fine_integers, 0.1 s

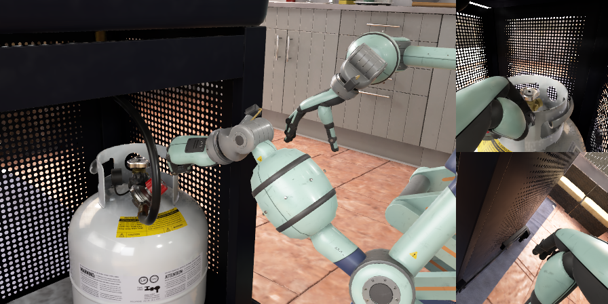R 451 26 609, 0 0 -100, 100 0 0, 96, tips 15 -12 123, 21 106 124, 4 106 125, -13 107 122. L 616 293 584, 47 -43 -77, -84 -50 -22, 0, tips 19 -63 114, 14 -72 127, 7 -45 62, -10 -43 56. Camera 67 973 922, 52 -79 -32, -83 -55 3
45139,2647,60887,-22222,-22201,10,9600,1492,-1201,12307,2112,10563,12425,394,10632,12533,-1256,10667,12163,61622,29349,58385,24157,-14923,10017,0,1859,-6255,11401,1441,-7212,12690,654,-4522,6235,-1012,-4286,5565

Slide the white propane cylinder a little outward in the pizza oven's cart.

45053,2629,60973,-22227,-22207,-9,9600,1492,-1200,12307,2112,10562,12425,393,10631,12533,-1256,10666,12164,60634,28949,58488,24163,-14920,9998,57,1911,-7124,10810,2388,-2246,10406,660,-4473,6223,-1009,-4222,5621
